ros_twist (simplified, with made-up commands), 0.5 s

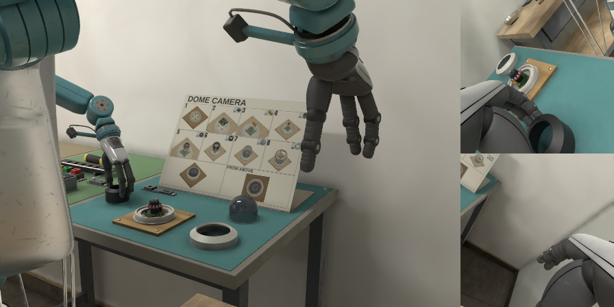R 313 -473 274, 0 0 -100, 100 0 0, 96, tips 15 -12 123, 21 106 124, 4 106 125. L 418 244 37, 0 0 -100, 2 100 0, 57, tips 15 -11 125, 21 -83 126, 4 -82 125. Base. Camera -136 -744 392, 68 69 -23, 71 -70 1

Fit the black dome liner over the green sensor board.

right_twist: {linear: {x: 0.000, y: 0.000, z: 0.000}, angular: {x: 0.00, y: 0.00, z: 0.00}}
right_gripper: {position: 0.096}
right_thumb: {thumb_x: 0.000, thumb_y: 0.000, thumb_z: 0.000}
right_index: {index_x: 0.000, index_y: 0.000, index_z: 0.000}
right_middle: {middle_x: 0.000, middle_y: 0.000, middle_z: 0.000}
left_twist: {linear: {x: -0.004, y: -0.120, z: 0.129}, angular: {x: 0.00, y: -0.01, z: 0.00}}
left_gripper: {position: 0.042}
left_thumb: {thumb_x: 0.000, thumb_y: -0.004, thumb_z: -0.002}
left_index: {index_x: 0.000, index_y: 0.003, index_z: -0.001}
left_middle: {middle_x: 0.000, middle_y: 0.003, middle_z: -0.001}
cmd_vel: {linear: {x: 0.000, y: 0.000}, angular: {z: 0.000}}
